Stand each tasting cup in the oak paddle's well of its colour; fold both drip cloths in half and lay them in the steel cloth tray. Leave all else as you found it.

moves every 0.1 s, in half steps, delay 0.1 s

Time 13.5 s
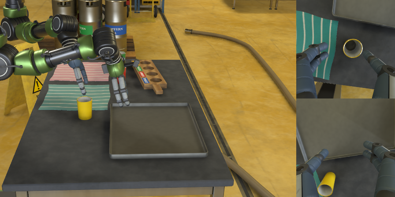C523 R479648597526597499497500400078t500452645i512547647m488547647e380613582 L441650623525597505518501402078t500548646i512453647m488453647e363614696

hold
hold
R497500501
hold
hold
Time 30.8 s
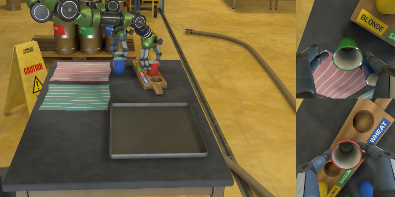C523 R507664729516597483434498425049t500467645i512532646m488534646e416587679 L466666769500600500556500417068t500543645i512458646m488458647e372609761

Rt500497500i500503500m500503500 Lt500488500i500512500m500512500
Rt500497500i500504500m500504500 Lt500501500i500511500m500512500
Rt500491500i500509500m500508500 Lt500499500i500500499m500500499
Rt500488500i500512500m500510500 Lt500493498i500500499m500502499
Rm500508500 Lt500486497i500502499m500503499
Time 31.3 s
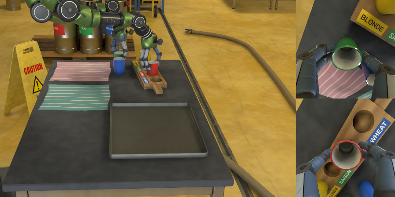C523 R507664729516597484434498425063t500460645i512539646m488540646e416588679 L466666769500600500556500417051t500537646i512470646m488469646e372609761

Li500504499m500506499
Lt500488498i500509499m500511498
hold
hold
R494480500502498501500 L499486497
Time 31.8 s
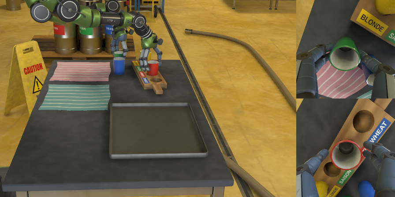C523 R507664729516597484434498425077t500452645i512547646m488546646e416588679 L466666769500600500556500417048t500533645i512468646m488467646e372609761

R489456502503494503500 L496468499
R474432508505488508500 L498446499500498500500
R452420515507486511500 L499430502500496500500
R427426525509484512500 L504420508500492500500
R407446532509484512500 L511420517500490500500
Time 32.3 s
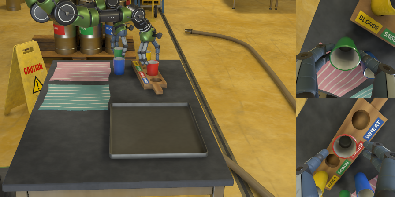C523 R502654731513598488439498421077t500452645i512547646m488546646e410593676 L466657769500600500557500418048t500533645i512469646m488467646e373609761

R395466536510484512500 L521426529500488500500
R390484539510484514500 L530438541500486500500
R389494541510482514500 L537450550500486500500
R389502541508484513500 L540460555500488500500
R402506537509484512500 L535468549500490500500
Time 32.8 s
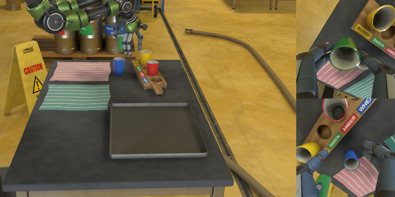C523 R480648739506600496450499413077t500452645i512547646m488546646e399601674 L472644777500600500564500424048t500533645i512469646m488467646e381605765

R417512529507488511500 L530476541503492499500
R444510518506492506500 L518484526503494499500
R467506509 L510490514
R487502502
hold
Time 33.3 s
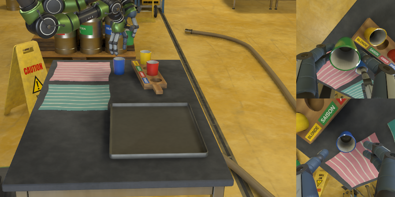C523 R467650745500600500456500410077t500452645i512547646m488546646e393603672 L477640784500600500568500427048t500533645i512469646m488467646e385602768

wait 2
R499498497
hold
L498498495
R499496496
L498498495
hold
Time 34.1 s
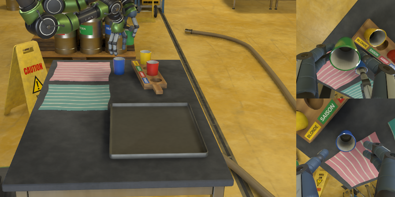C523 R467650745500600500456500410077t500452645i512547646m488546646e393603672 L477640784500600500568500427048t500533645i512469646m488467646e385602768

L497496497
hold
hold
R499522497
R499546496
R499566496
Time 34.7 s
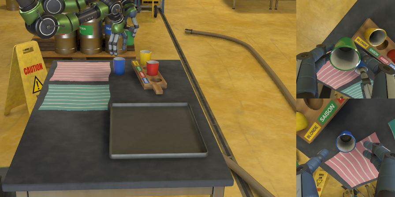C523 R467653745500600500456500410077t500452645i512547646m488546646e393604672 L477640784500600500568500427048t500533645i512469646m488467646e385602768

R499570497500498500500
R499562497
R499550497
R499530497
hold
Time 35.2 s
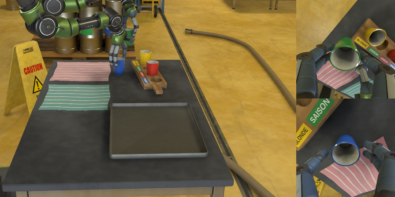C523 R467666744500600500457500410077t500452645i512547646m488546646e393603672 L477640784500600500568500427048t500533645i512469646m488467646e385602768

hold
hold
Rt500505500i500495500m500495500
Rt500513500i500487500m500488500
Rt500513500m500488500
Rt500512500i500488500m500488500
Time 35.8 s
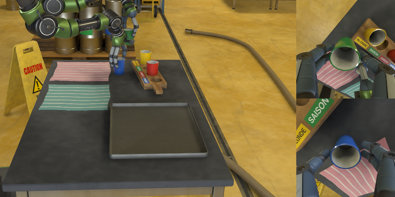C523 R467666744500600500457500410057t500463645i512537646m488537646e393604672 L477640784500600500568500427048t500533645i512469646m488467646e385602768

Rt500512500i500488500m500488500
Rt500501500i500500501m500501500
Rt500504499i500498499m500498499
Rt500509498i500495499m500495499
R499492497t500511497i500492498m500492498 L499496496
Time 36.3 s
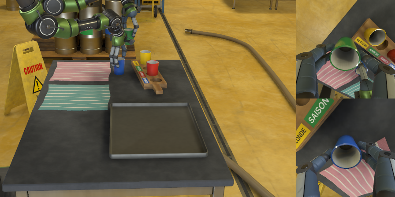C523 R467666744500600500457500410049t500467645i512533646m488533646e393604672 L477640784500600500568500427048t500533645i512469646m488467646e385602768

R499462497t500512497i500490498m500490498 L507486488500496500500
R499426497i500489498 L515474476499492502500
R499390497t500511498 L528470459499486502500
R501372492500502500500 L537476445502484501500
R515380465500504500500 L545482435502482501500
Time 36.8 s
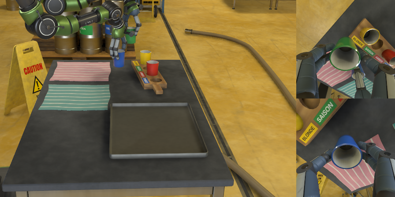C523 R467651744500600500457500410048t500468645i512533646m488533646e393604672 L481637779499600500573501431048t500533645i512469646m488467646e388601766

R531402432499508502500 L549488430502482501500
R551432406499510502500 L549492429500482500500
R567454392500510500500 L550496427500482500500
R580472386500512500500 L549498429502482501500
R587484389500512500500 L547502428502482501500
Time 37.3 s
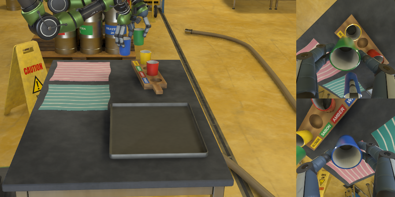C523 R478636726500600500451500413048t500468645i512533646m488533646e398603667 L492636764498600501581502442048t500533645i512469646m488467646e395598761

R593490396498514499500 L549508430502482501500
R601496405498514499500 L545516433500482500500
R610502421498518499500 L541530440500482500500
R617512440500520500500 L533546450500482500500
R602540477500520500500 L520560467
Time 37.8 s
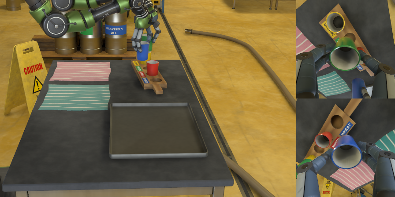C523 R501636708499600500441500419048t500468645i512533646m488533646e411597663 L502641751497600501588503453048t500533645i512469646m488467646e402593755

R576566506501518498500 L510564484500492500500
R540584519 L501558496
R516582514 L498546499
R500558506 L496528501
hold
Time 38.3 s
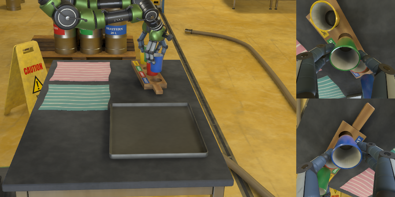C523 R511651709499600500434500424048t500468645i512533646m488533646e418591665 L504652749496600501590504456048t500533645i512469646m488467646e403592754

L496502499
Lt500490499i500510498
hold
hold
hold
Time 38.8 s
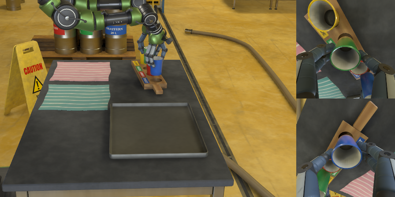C523 R511653709500600500435500424048t500468645i512533646m488533646e418592665 L503653749497600501590504456048t500534645i512469646m488468646e402592754

hold
R497498501 L497496501
R497498503
hold
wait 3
R497514497 L493514502497500497500
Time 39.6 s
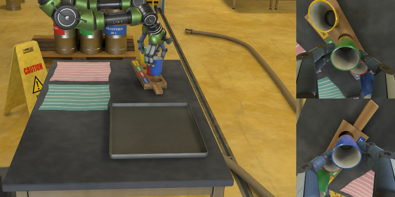C523 R511653709500600500435500424048t500468645i512533646m488533646e418592665 L504653749497600501590503456048t500534645i512469646m488468646e402592754

R499532496 L492530504493500495500
R499538496 L492538505
R499534497 L495532502
R498528499 L496530501
R496526499 L496528499
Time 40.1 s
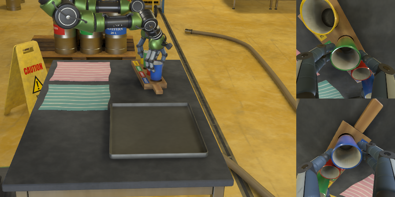C523 R511660709500600500435500424048t500468645i512533646m488533646e419591666 L503660750498600498590501456048t500534645i512469646m488468646e401593755

R496526499 L498526499
R496524499 L498522499
R496516499 L498514499501500498500
hold
hold
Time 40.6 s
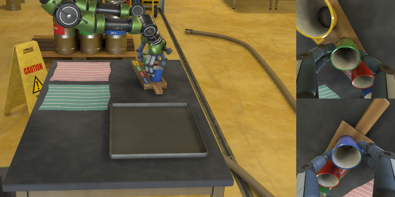C523 R511664709500600500435500424048t500468645i512533646m488533646e420590666 L503664749499600498590500456048t500534645i512470646m488468646e402593755

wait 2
Rt500506499i500495499m500495499 Lt500494499i500504499m500505499
R498500499t500501500i500500501m500500501 Lt500499500i500500501m500500501
R498498499t500499500i500502500m500502500 L497498501t500502500i500498500m500498500
R496492499500498500500t500498500i500503500m500503500 L497496501t500503500i500497500m500497500
R490466503500490500500t500496500i500504500m500504500 L498484499500502500500t500504500i500496500m500496500
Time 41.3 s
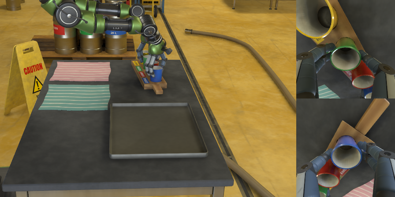C523 R511664709500600500435500424051t500466645i512534647m488534646e420590666 L503664750499600498590500456052t500536646i512468647m488466647e402593755

R480438510500480500500t500491500i500507500m500507500 L498472499500504500500t500508500i500491500m500493500
R455418524500470500500t500490500i500508500m500508500 L496458501500514500500t500508500i500490500m500491500
R429418536498462499500 L493450502500524500500
R403436550498458499500 L490444505500532500500
R390458558499458502500 L486444510501536498500i500498500
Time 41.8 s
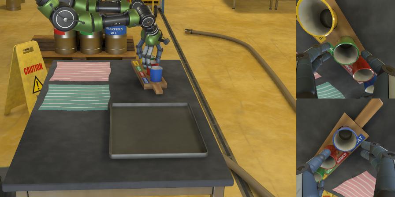C523 R503651713501600500449500414070t500456645i512543647m488543646e412596666 L502658750499600499586500448070t500545646i512458646m488457647e401593756

R381480563499458502500i500501500 L479448516501536498500
R381490565499458502500 L473454522500536500500
R379496565499458502500 L466464528502536501500
R379498565499458502500 L462472533502538501500
R379500565499458502500 L459482536502538501500
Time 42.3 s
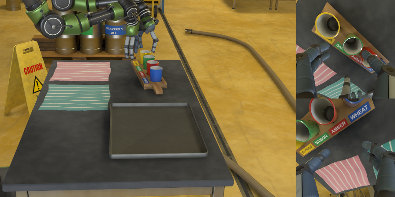C523 R479648727500600499478499402071t500455645i512544647m488543646e399603667 L498648754499600500569500428072t500545646i512456646m488456647e399595759

R379500565499458502500 L459490538500538500500
R379500565500460500500 L457496537500536500500
R381498563502460501500 L457500537500536500500
R379500563501458503500 L458502534502534501500
R384500562499458502500 L463504531502532501500
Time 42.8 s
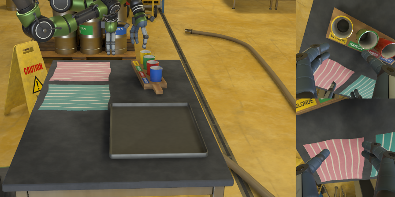C523 R453648741501600499509499400071t500455645i512544647m488543646e388606669 L489647762500600500547500412072t500545646i512456646m488456647e395597763

R395502554499464502500 L470508523502526501500
R414504543500472500500 L477510517500520500500
R446502527502482501500 L486506510500512500500
R472502513
L498500499
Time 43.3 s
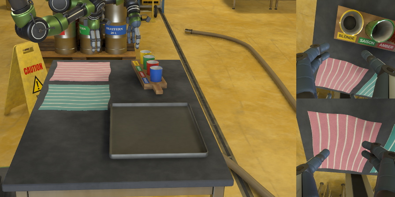C523 R435648751501600499530498405071t500455645i512544647m488543646e384607670 L484648767500600501532501405072t500545646i512456646m488456647e394598764

hold
R499498497
hold
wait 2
R499498496
hold
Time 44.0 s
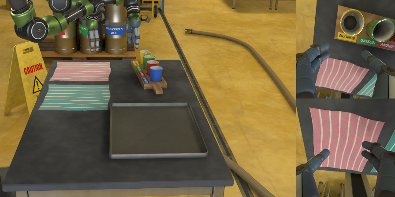C523 R435648751500600499531499405071t500455645i512544647m488543646e383607670 L484648767500600501532501405072t500545646i512456646m488456647e394598764

hold
hold
hold
B494504495
B483510487
B472517478
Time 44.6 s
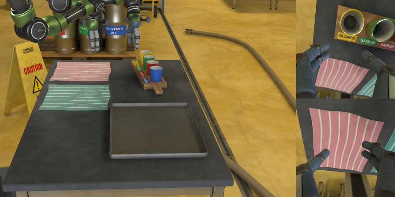C523 R434649750500600499530499405071t500455645i512544647m488543646e380607671 L484649766499600501531501405072t500545646i512456646m488456647e392598764

B462523471
L489492502 B454528464
R495498502498500499500 B449532460
R499500502 B448533459
B449533459
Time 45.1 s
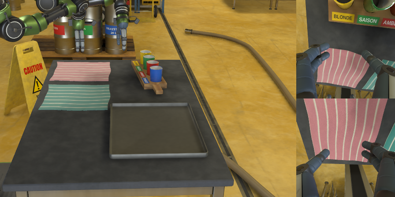C523 R414648748501600499518499402071t500455645i512544647m488543646e350607676 L465648757500600501518501402072t500545646i512456646m488456647e374598768

B452531461
B458527466
B466521473
B476515480
B487508489
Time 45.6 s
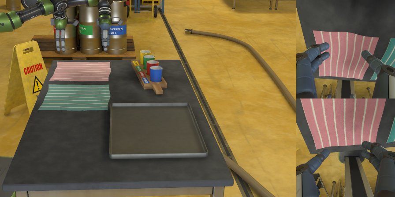C523 R396648749500600498505498400071t500455645i512544647m488543646e325607685 L448648752500600501506501400072t500545646i512456646m488456647e360597772

hold
hold
hold
hold
hold
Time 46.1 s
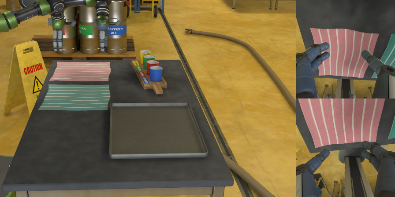C523 R396649748500600499504499400071t500455645i512544647m488543646e324607685 L448649750500600501505501400072t500545646i512456646m488456647e360598772

hold
hold
hold
hold
hold
